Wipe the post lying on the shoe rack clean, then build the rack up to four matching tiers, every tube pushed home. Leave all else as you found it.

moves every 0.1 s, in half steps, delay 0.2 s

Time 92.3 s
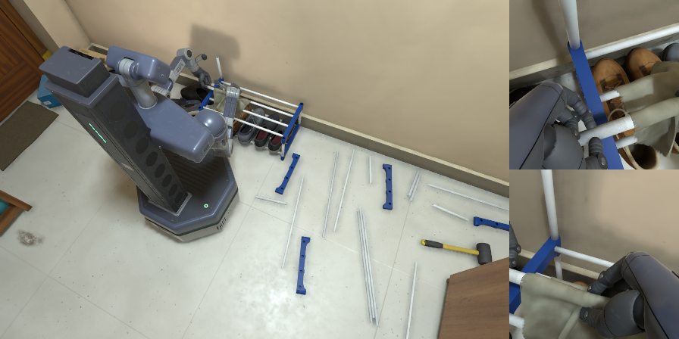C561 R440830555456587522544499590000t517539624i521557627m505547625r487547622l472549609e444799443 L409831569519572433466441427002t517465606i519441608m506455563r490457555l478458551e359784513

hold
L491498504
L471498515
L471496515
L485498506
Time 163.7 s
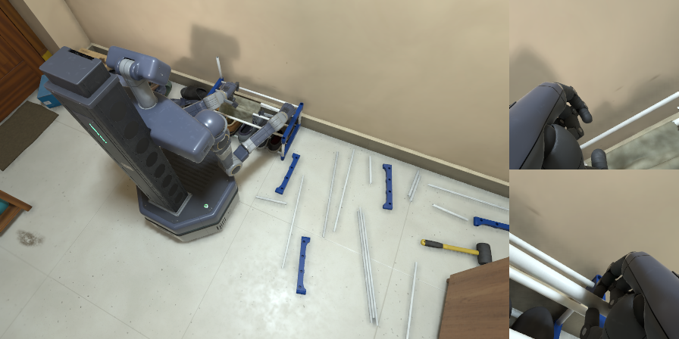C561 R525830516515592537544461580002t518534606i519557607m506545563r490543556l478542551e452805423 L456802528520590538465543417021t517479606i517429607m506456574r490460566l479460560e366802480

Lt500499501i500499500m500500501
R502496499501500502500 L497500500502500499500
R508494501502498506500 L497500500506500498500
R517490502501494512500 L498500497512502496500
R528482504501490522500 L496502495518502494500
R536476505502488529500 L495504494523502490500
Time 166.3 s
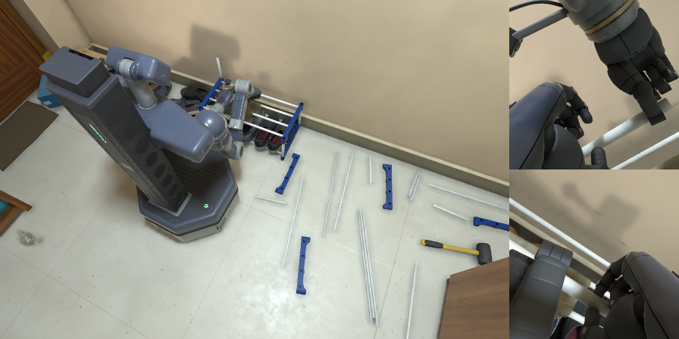C561 R473813526491599495545508589002t518534606i518558608m506545563r490543556l478542551e456800440 L455804527532566567471575440019t517477607i517430608m506456575r490460566l478461559e353805467

Rt501518489i504481488
hold
L500500500
L502500499501494502500
L503502500502486503500
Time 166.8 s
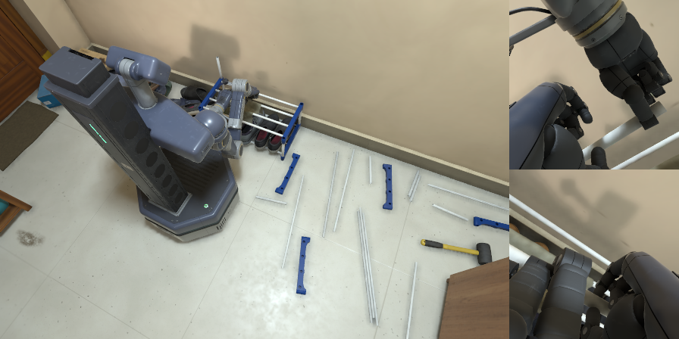C561 R472812526492599494545509589002t517534606i519558608m506545563r490543556l478542551e455800440 L455804527532566567471575440019t517477607i517430608m506456575r490460566l478461559e353805467

L507504502503480508500
L510504503504474509500
L508506504504474509500
L506508508503480508500
L504512515501488504500
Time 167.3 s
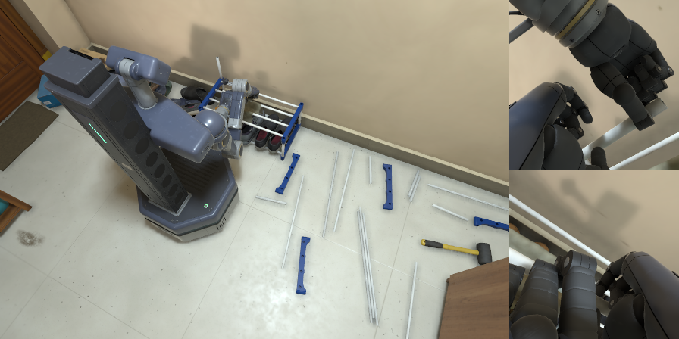C561 R472812526492599494545509589002t517535606i519558608m506545563r490543556l478542551e455800440 L456805528517566574477575438019t517477607i517430608m506456575r490460566l478461559e361804474

L503514518498494501500
L502512516
L502508509
hold
hold
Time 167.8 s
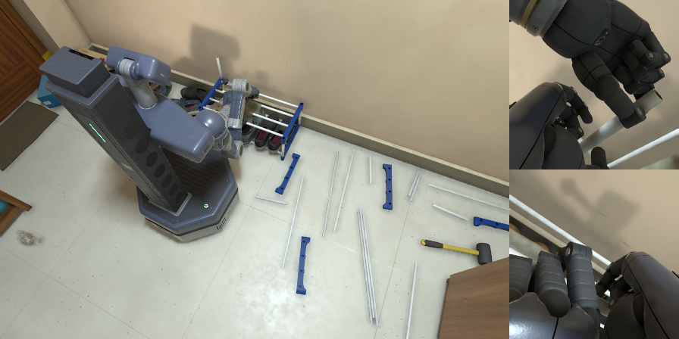C561 R472812526492599494545509589002t517535606i519558608m506545563r490543556l478542551e455800440 L456808532508566575480575437019t517477607i517430608m506456575r490460566l478461559e368802478

L498498501t500498500i500502500
Lt501495499i501505500
hold
Lt501496500i501505500
Li500505500
Li500505500
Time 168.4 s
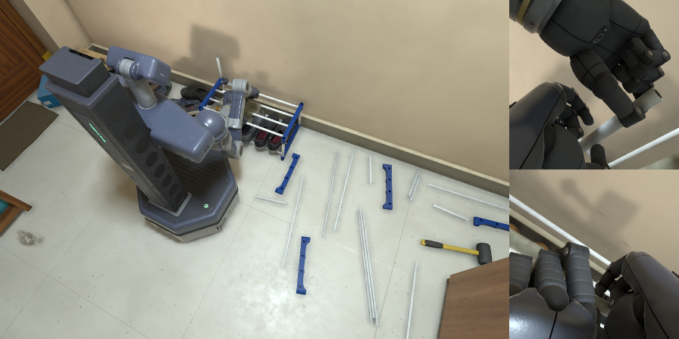C561 R472812526491599494545509589002t517535606i519558608m506545563r490543556l478542551e455800440 L456809532509566575480575437013t517473606i518434608m506456575r490460566l478461559e368802478

Lt500498500i500505500
Lt500497500i501505500
Lt500496500i501505500
Lt500496500i501505500
Rt503518490i504481487 Lt500496500i500505500
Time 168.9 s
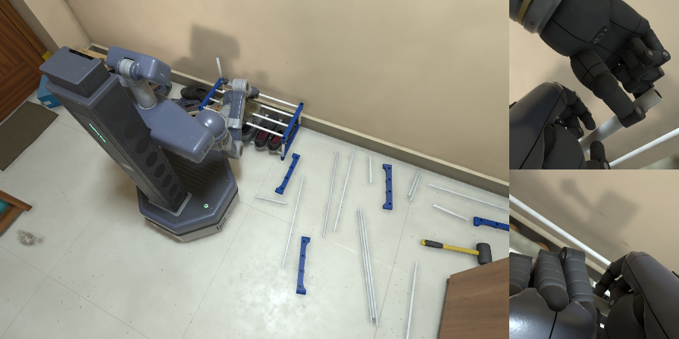C561 R472812526491599494545509589002t517535606i519558608m506545563r490543556l478542551e455800440 L456809532509566575480575437006t518469607i518440608m506457574r490460566l478461559e368802478

Li500505500
Lt500497500i500504500
Lt500497500
Lt500496500
Lt500496500
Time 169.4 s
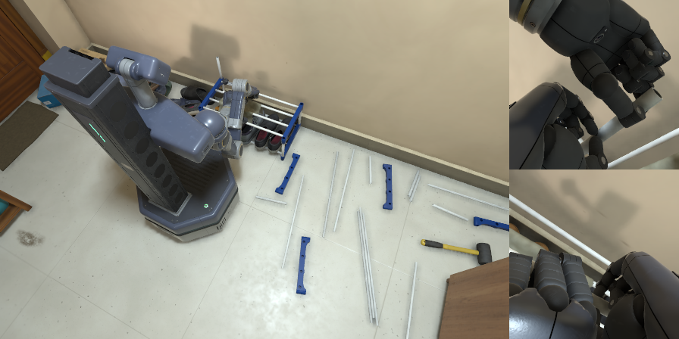C561 R472812526492599494545509589002t517534606i518558608m506545563r490543556l478542551e455800440 L456809532509566575480575437000t518464607i519447608m506457574r490460566l478461559e368802478

Lt500495500
Lt500499499i500502499
Lt500495496i501506496m500500497r500499498l501499498
Lt500498498i501504498m500500498r500500498
L500494493t500500499i500500499m500500498r500500498
L498488487t500508501i499490501m500500501r500501500l500500501
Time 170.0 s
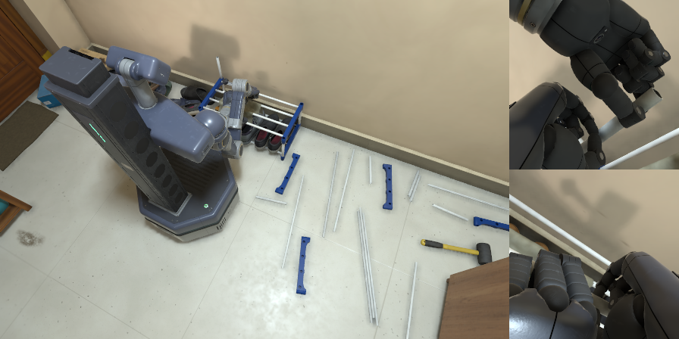C561 R472812526492599494545509589002t517534606i518557608m506545563r490543556l478542551e455800440 L456809532509566575480575437000t517460607i519449608m506457574r490460565l478461559e368802478

L499490488t500512499i498483500m500500502r500500502
Lt500514501i498482500l500500502
Lt500511502
Lt499506501i499495500r500500501
L500498500500504497500
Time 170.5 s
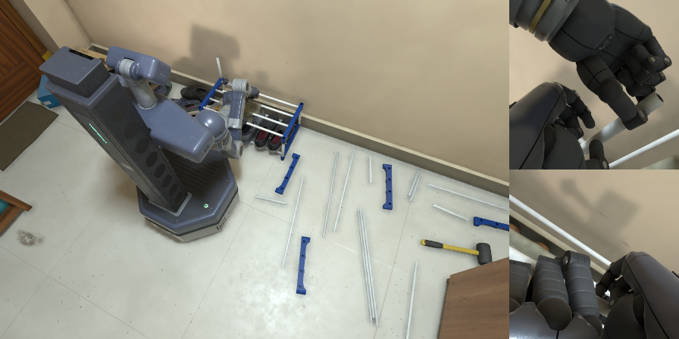C561 R472812526491599494545509589002t517534606i518557608m506545563r490543556l478542551e455800440 L456807530509566575480575437010t517471606i518434608m506457574r490460565l479461559e368802478

L498498501499508496500t500501499
L497500502497514492500
L496502505496522488500
L496502508496524485500
L500504510498520487500
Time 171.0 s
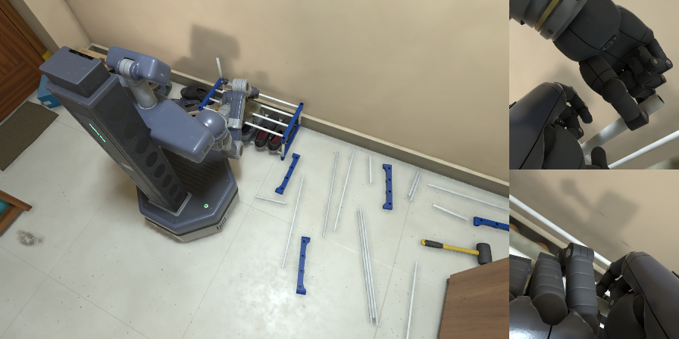C561 R472812526491599494545509589002t517534606i518557608m506545563r490543556l478542551e455800440 L456807530515566573479575437019t517477607i517429608m506457574r490460566l479461560e364803477

L502510513498514491500
L504514515
L505512514
L506508511
L504504505
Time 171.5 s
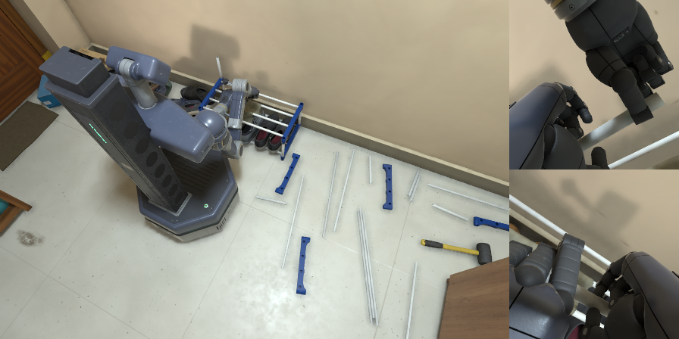C561 R472812526492599494545509589002t517534606i518557608m506545563r490543556l478542551e455800440 L457810533532566568476575439019t517477607i517429608m506457574r490460566l479461560e356805472

hold
hold
Lt500498500i500502500
Lt500495500i500505500
hold
Li500505500
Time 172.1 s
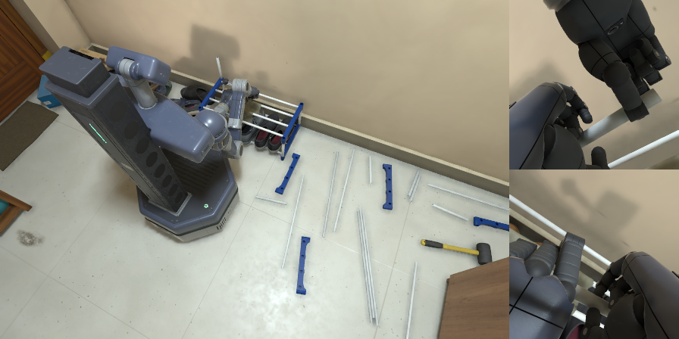C561 R472812526492599494545509589002t517534606i518557608m506545563r490543556l478542551e455800440 L458811535532566568476575439018t517476607i517430608m506457574r490460566l479461560e357805473

Lt500498500i500505500
Li500505500
Lt501498500i501505500
Lt501497500i501505500
Lt500496500i500505500
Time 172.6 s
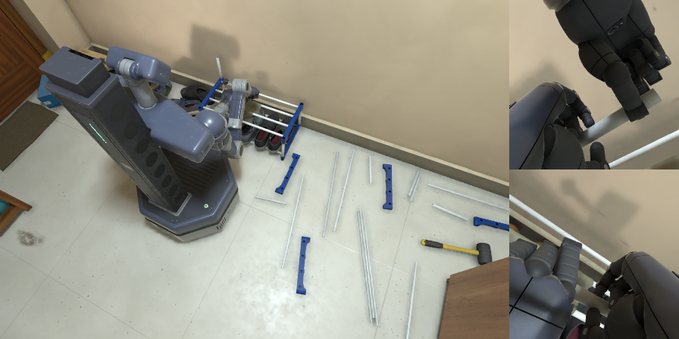C561 R472812526492599494545509589002t517534606i518557608m506545563r490543556l478542551e455800440 L458811535532566568476575439009t517471607i518438608m506457574r490460566l479461560e357805473

Rt504518490i505481486 Lt500496500i501505500
Lt500499499i500502499
Lt501492495i502509494m500500498r500500498l500500498
Lt502484490i503516488m500500497r500500497
Lt502481488i504518487m500500497l501500497
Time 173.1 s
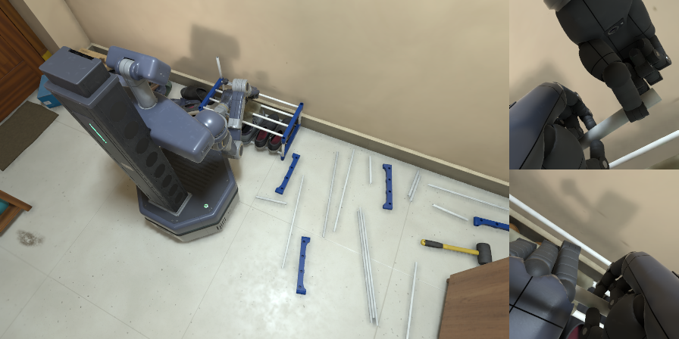C561 R472812526492599494545509589002t518534606i518557607m506545563r490543556l478542551e455800440 L458811535532566568476575439005t518469607i518441609m506457574r490460566l479461560e357805473

Lt502482490m500500497r500500497
Lt502482490i503519488m500500497r500500497l501499498
Li504519489m500500497l501500498
Lt502482490m500500497r500500497l500500498
hold
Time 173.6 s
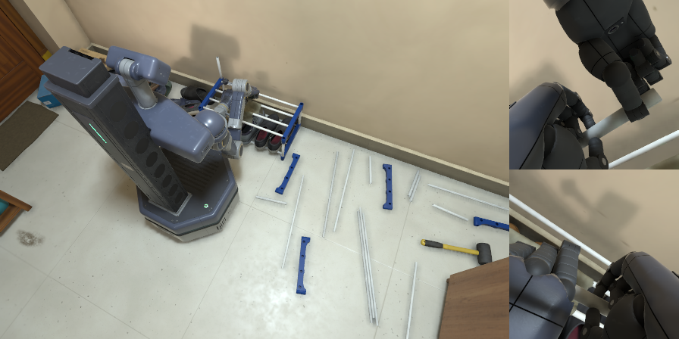C561 R472812526491599494545509589002t517534606i519557607m506545563r490543556l478542551e455800440 L458811535532566568476575439002t518466605i519442607m506456569r490460562l479460556e357805473

Rt503516492i504483488 Li504519488m500500497r500499497l500500498
Rt501508497i502491496
Rt500499500i500499500 Li504519487m500500497r500499498l500499498
Rt500498500i500501500
Rt500497500i499502499
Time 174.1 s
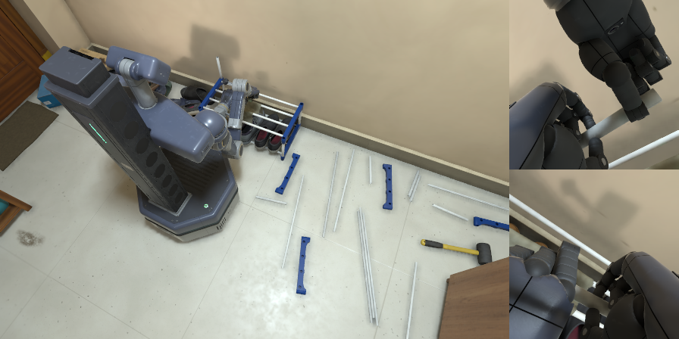C561 R472812526491599494545509589003t517534606i519558608m506545563r490543556l478542551e455800440 L458811535532566568476575439002t518466606i519442608m507456565r490459558l479460553e357805473

Rt500496500i499503499 Lm500499499r499499499l500499499
Rt500491500i499511499m500499504r500499502l500499501
Rt499487501i498515500m500498507r500498506l500499503
Rt499491501m500499509r500499504l500499503 Lr500498499
Rt499496499i499506500r500497504l501498506
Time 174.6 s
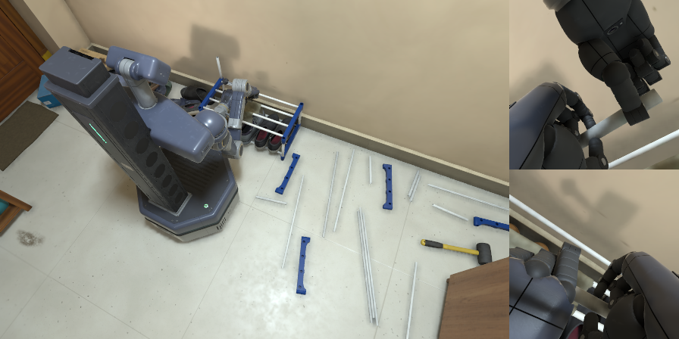C561 R472812526491599494545509589014t517526607i518566607m506544564r490542557l478541552e455800440 L458811535532566568476575439002t518466606i519442608m507456563r490458557l478459551e357805473

Rt500500499m500501505r500498504
R503496498l500500503
R509492496m500500502l500500502
R517484492r500500502
R524474489
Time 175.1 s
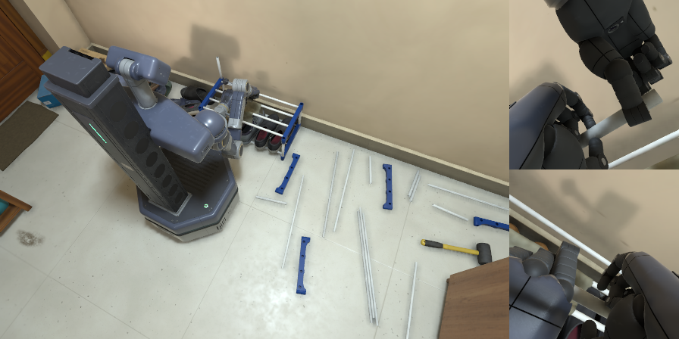C561 R472812526491599494545509589025t516519606i516575607m506544574r490539564l478539558e455800440 L458811535532566568476575439002t518466606i519442608m507455563r490457556l478458551e357805473

R530462487r500501501
R532454489r500501501
R527458489
R520468493
R509482496
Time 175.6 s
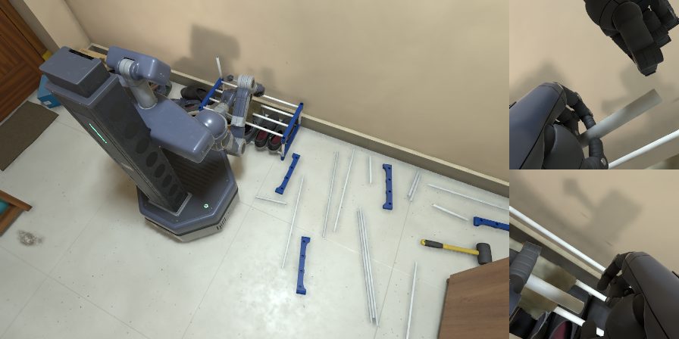C561 R480803523492599494545509589025t516519606i516575607m506544574r490540566l479539559e458798443 L458811535532566568476575439002t518466606i519442608m507455563r490457556l478458551e357805473

R504492499
hold
hold
L495490504498502494500
L491478512495502486500
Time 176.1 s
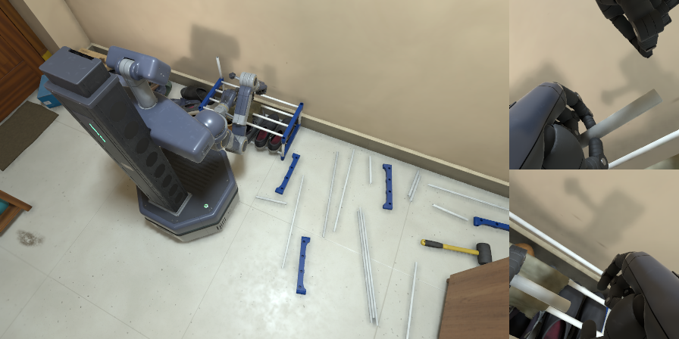C561 R482800522491599494545509589025t516519606i516575607m506544574r490540566l479539559e460797446 L458811535532566568476575439002t518466606i519442608m507455563r490457556l478458551e357805473

L484466519489500478500
R499498498 L482456526485500471500
L479452529486500468500
L479450529485500466500
L477448530485500466500
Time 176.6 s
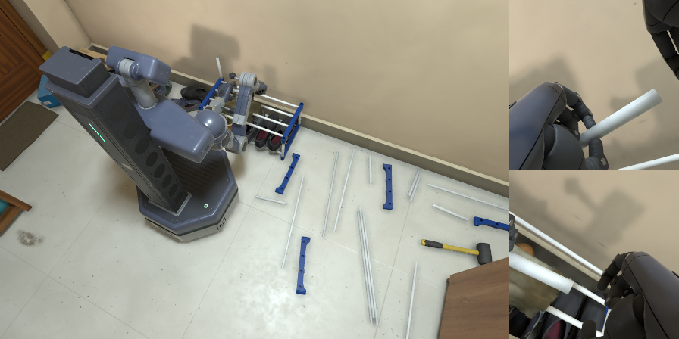C561 R482800522491599494545509589025t516519606i516575607m506544574r490540566l479539559e460797445 L455803539545564562489573432002t518466606i519442608m507455563r490457556l478458551e355805470

L479448529485502466500
L479450529486502465500
L477450530486500465500
L479450529485500466500
L480450530485500466500
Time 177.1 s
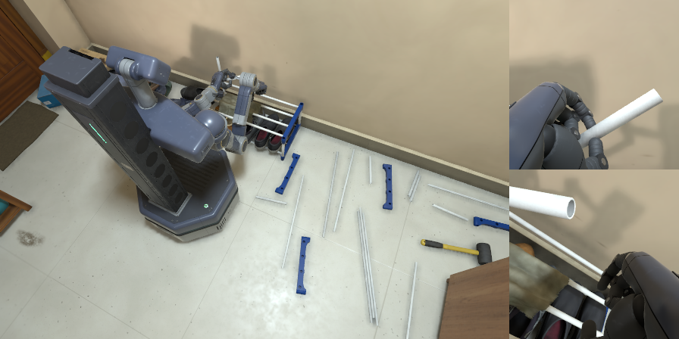C561 R482800522491599494545509589025t516519606i516575607m506544574r490540566l479539559e460797445 L450789547565555552511562422002t518466606i519442608m507455563r490457556l478458551e353805469

L480450530485500466500
L479450529485500466500e501498522
L481452527485500466500
L480450530483500465500
L479450529485502466500
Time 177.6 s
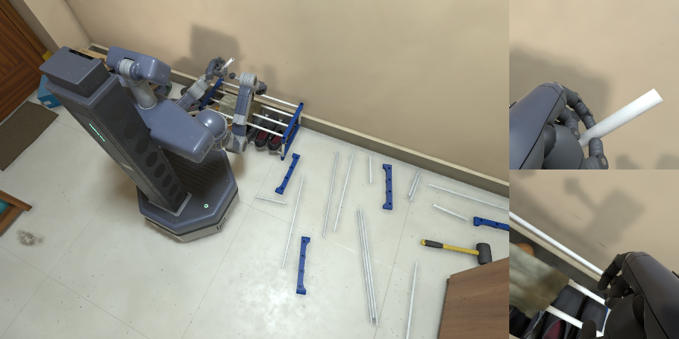C561 R482800522491599494545509589025t516519606i516575607m506544574r490540566l479539559e460797446 L445775555581538545528543414002t518466606i519442608m507455563r490457556l478458551e354805472

L481452527485502466500
L481452527485500466500
L482452529485500466500
L482454529485500466500
L484456525487500470500
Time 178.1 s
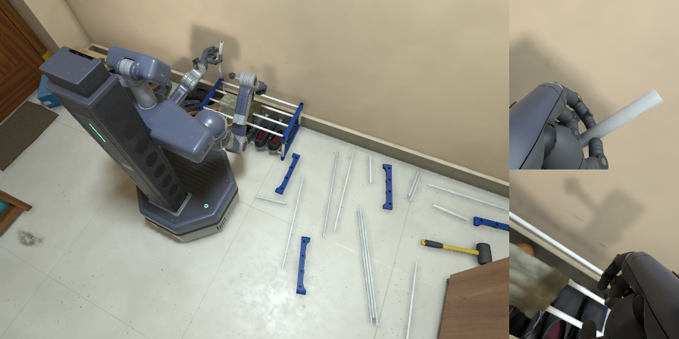C561 R482800522491599494545509589025t516519606i516575607m506544574r490540566l479539559e460797446 L441761563590517540537518409002t518466606i519442608m507455563r490457556l478458551e355804478

L488466517490500477500
L491476512492500483500
hold
L498496501
hold
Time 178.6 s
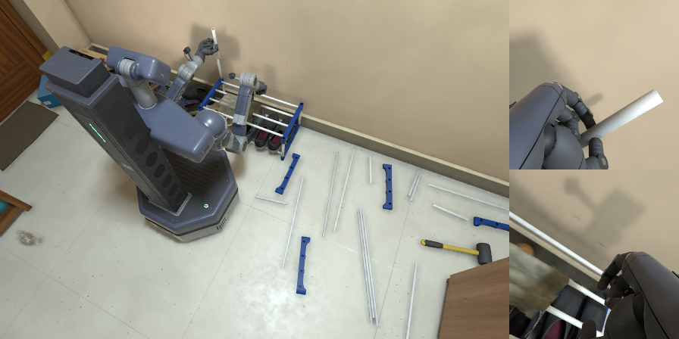C561 R482800522491599494545509589025t516519606i516575607m506544574r490540566l479539559e460797446 L437751569592500539539500408002t518466606i519442608m507455563r490457556l478458551e357802483

L499498498500500500500
R498498501 Lt503482490i504520486
R494492505502498503500
R488484511507494510500
R483474520512490516500
R475466529517488520500
R470460533520486523500
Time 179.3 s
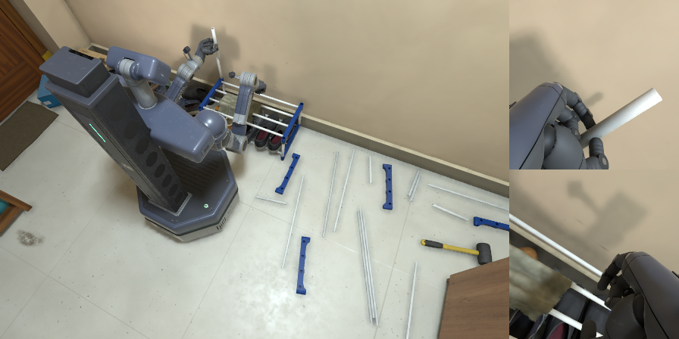C561 R480798524488599496543508590025t516519606i516575607m506544574r490540566l479539559e460796446 L437751569592500539539500408002t518466606i519442608m507455563r490457556l478458551e357802484

R469458536521484527500
R468458537521484527500
R468460537522484526500
R468460537522484526500
R468458537522484526500
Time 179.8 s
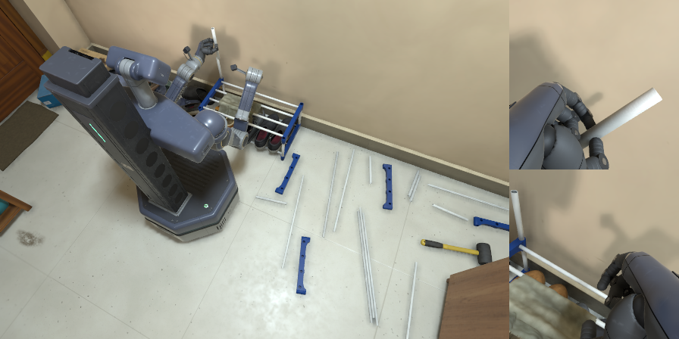C561 R472788534466593510529500596025t516519606i516575607m506544574r490540566l479539559e461793452 L437751569592500539539500408002t518466606i519442608m507455563r490457556l478458551e357802484

R468460537522484526500
R468460537521486527500
R468460537521486527500
R468460537522484526500
R469462536521486524500
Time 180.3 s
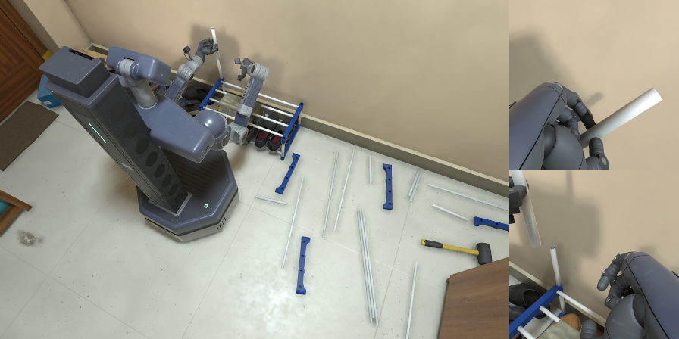C561 R462776545442579520516486598025t516519606i516575607m506544574r490540566l479539559e460790457 L437751569592500539539500408002t518466606i519442608m507455563r490457556l478458551e357802484

R470466533517488522500
R477474525513490518500
R486482515511494512500
R493492508
R497498502501500502500
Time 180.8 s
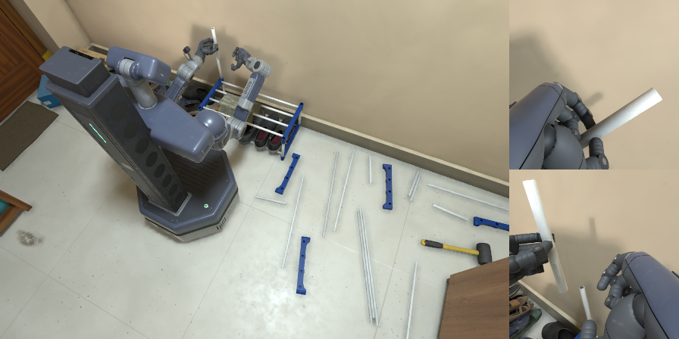C561 R453767554424560523507472596025t516519606i516575607m506544574r490540566l479539559e459786462 L437751569592500539539500408002t518466606i519442608m507455563r490457556l478458551e357802484

hold
hold
R495496494502504499500t500503500i500496500 L500502500498504504500
R487494490503512500500t500502500i500497500 L500504500496510508500
R476490485504522499500t500509498i501491497m500500498r500500498l500500499 L500504500495516514500
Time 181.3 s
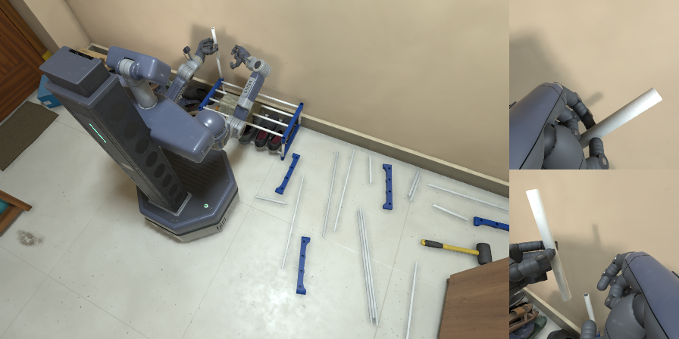C561 R452765556422558524508470595025t516519606i516575607m506544574r490540566l479539559e458786462 L437751569592501538538500408002t518466606i519442608m507455563r490457556l478458551e357802484

R467486480507528500500t500501500i500499500m499500500r499500500l500500501 L500506500494520519500
R462484476509532498500t500506499i501493498m500500498r500500499l500500499 L502508499493524520500e475482544
R461482475509534498500t500498501i499503502m500500501r500500501l501500501 L503510500491526522500e475478549
R461482475510536500500 L501510502491528524500
R461482475510536500500 L503510500491528524500
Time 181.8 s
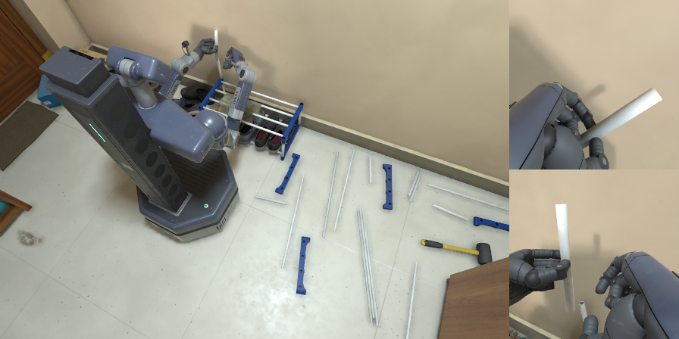C561 R445762551431557546530464589015t516526606i517567606m506543573r490540565l478539559e451794453 L438754568596517521521499402002t518466606i519442608m507455563r490457556l478458551e353800491

R459482476510536497500i500501500 L502512496493526523500
R459482476510536497500 L500516493494524525500
R459484476509534498500 L495522486496524528500
R462486476509534498500 L493526480499522528500
R469498476506536498500 L490528477499520528500
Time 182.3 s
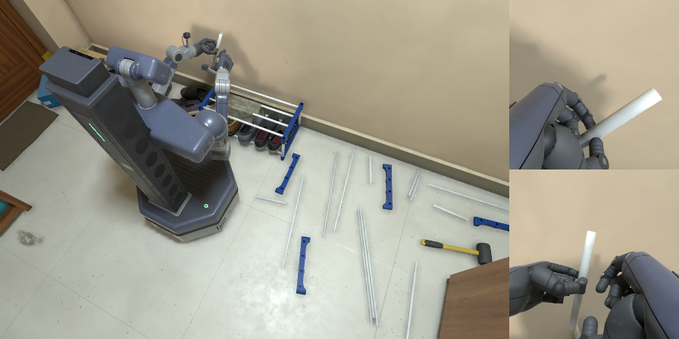C561 R434757546452552571557456570019t516524606i517570607m506544574r490540566l479539560e441801439 L438759567592540496498494400002t518466606i519442608m507455563r490457556l478458551e348793503

R479516473502534496500 L489530476497520530500
R495544471494530492500 L489532476497522530500
R510568467487528490500 L491530474499522528500
R517586467484526489500 L491532474500520530500e490478523
R521592464483526488500 L492532476500520530500
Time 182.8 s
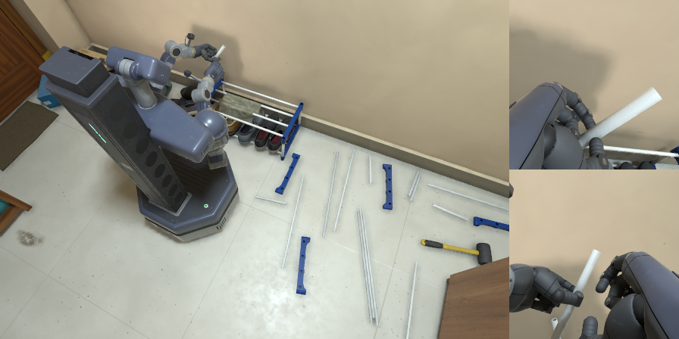C561 R430763539479553582573452550019t516523606i517570607m506544574r490540566l479539560e436803430 L434769560575563477480489403002t518466606i519442608m507455563r490457556l478458551e345788509

R522592466483524488500 L492532476500522530500
R521588469482522489500 L493534475499522531500
R519572478479514486500 L495538476499518531500
R514554489478504484500 L496544481499516531500
R512536503477494483500 L498550487500514533500
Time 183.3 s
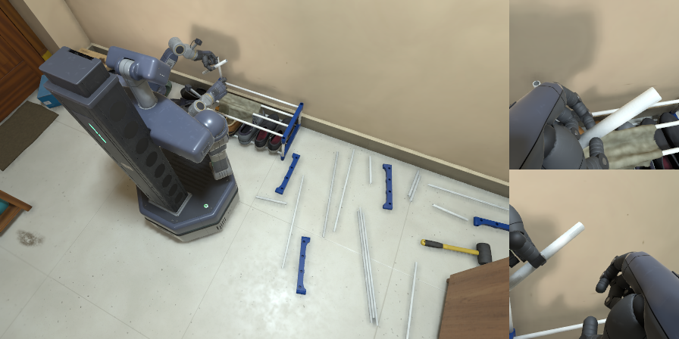C561 R436788529503566575577451541019t516523606i517570607m506544574r490540566l479539560e441806418 L431779553548580465465480408002t518466606i519442608m507455563r490457556l478458551e344782515

R511522512477486480500 L500554490501514534500
R510514517476482478500 L500556490503514533500
R509512518474482479500 L500558490501512532500e515484514
R508512517474482479500 L500558490500512533500e518482514
R508512517477482480500 L502558489501512534500e527484512
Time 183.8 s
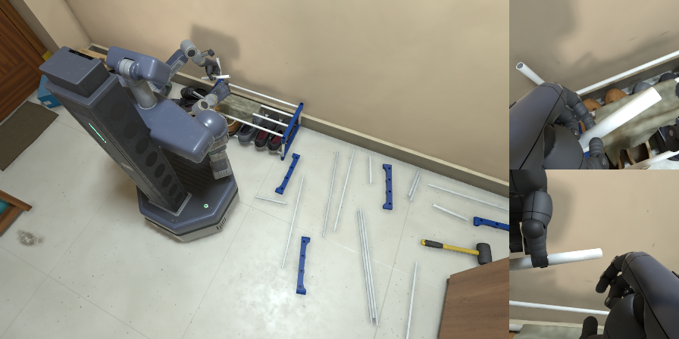C561 R440796531511580559562449559019t516523606i517570607m506544574r490540566l479539560e441806418 L429795549516590460461469413002t518466606i519442608m507455563r490457556l478458551e347778518

R508512517478482481500 L502558489503512533500e530488510
R508510514480484483500 L501552492502510529500
R506508511484488485500 L501538494501508522500
R503506508488492491500 L499524496501506514500
R501502502495496496500 L499510496
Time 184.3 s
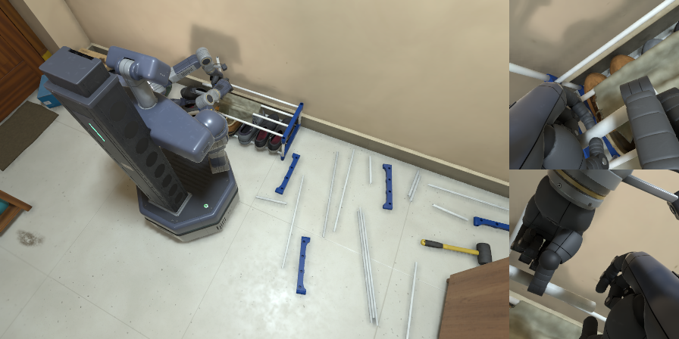C561 R442800535518589543543454578019t516523606i517570607m506544574r490540566l479539560e439805425 L428810547484591461463458417002t518466606i519442608m507455563r490457556l478458551e354775521

R502500499 L499502498501500502500t502482491
hold
hold
R502508503501498502500
R506518508
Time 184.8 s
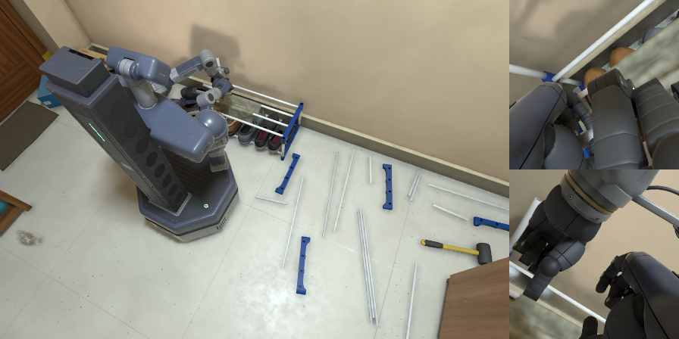C561 R442801536519590540539456581019t516523606i517570607m506544574r490540566l479539560e438804427 L428813546479590461464456418002t518466606i519443608m507455563r490457556l478458551e356774522

R510530513501496504500
R509536516501496504500
R509536516501496502500
R507532512501498502500
R504522509
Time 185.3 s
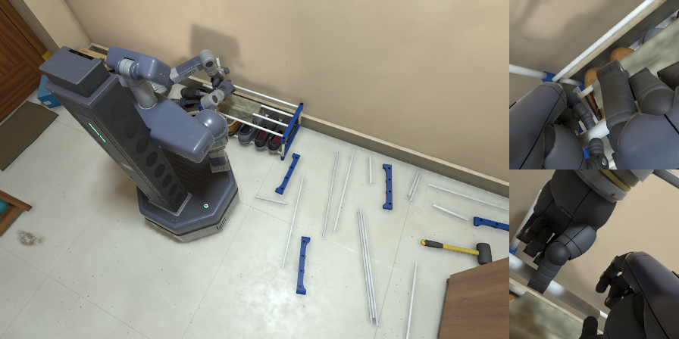C561 R444808539516590541538456582019t516523606i517570607m506544574r490540566l479539560e439805425 L428813546480590461464456418002t518466606i519443608m507455563r490457556l478458551e356774522

R502514506
hold
hold
R502498499
Rt501505500i500495500
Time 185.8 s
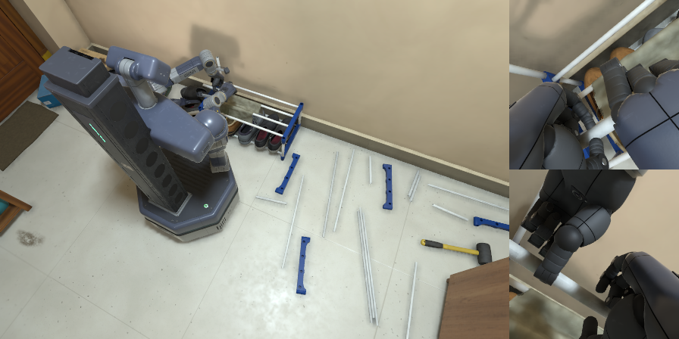C561 R445813541515590541538456582019t516523606i517570607m506544574r490540566l479539560e439805425 L428813546480590461464456418002t518466606i519443608m507455563r490457556l478458551e356774522

hold
hold
Ri501495500
Rt500501500
Rt500501500i500495500
Rt500503500i500495500
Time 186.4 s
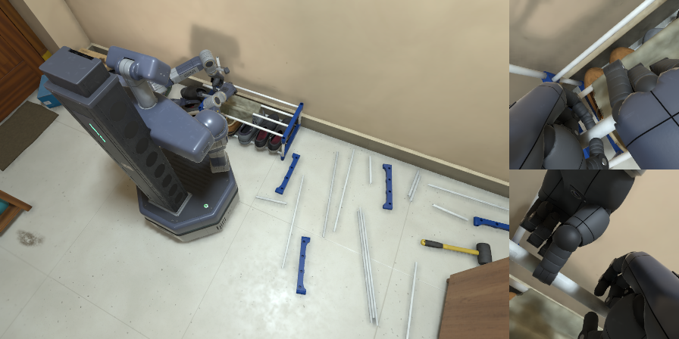C561 R445813541515590541538456582010t517529606i518564608m506543574r490540566l479539560e440805425 L428813546480590461464456418002t518466606i519443608m507455563r490457556l478458551e356774522

Rt500504500i500495500
Rt500504500i500495500
Rt500499500i500499500
Rt501507496i501493495m500500499r500500499l500500499
Rt502514492i503486491m500500497r500500497l500500497
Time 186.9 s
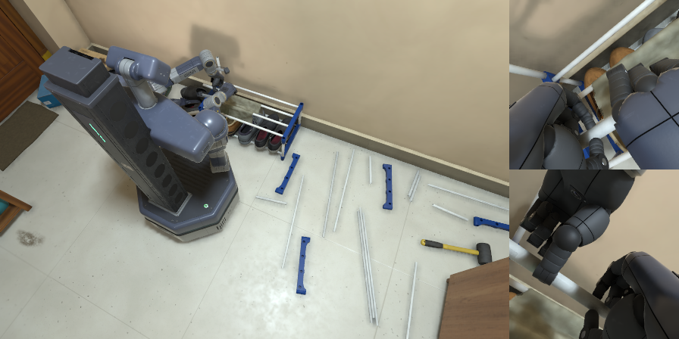C561 R445813541515590541538456582005t517531607i518559609m506543574r490540566l479539560e440805425 L428813546480590461464456418002t518466606i519443608m507455563r490457556l478458551e356774522

Rt503520489i504482488
Rm500500497r500500497
Rt502519491i504481489m500500497r500500497l501501497
Rm500500497
Rt502518490i504481488m500500497r500500497
